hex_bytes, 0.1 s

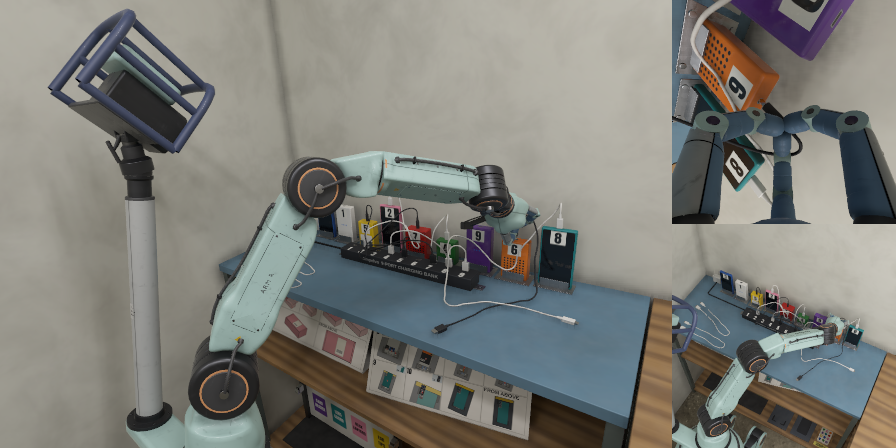R 406 384 898, 53 60 60, 37 -80 47, 2, tips 0 -8 131, 8 3 133, -9 3 133. Base. Camera 527, -4 34 94, 99 11 0

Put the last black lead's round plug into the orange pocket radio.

7FD7F6811800800800FFF800800800800800800800800800800800800
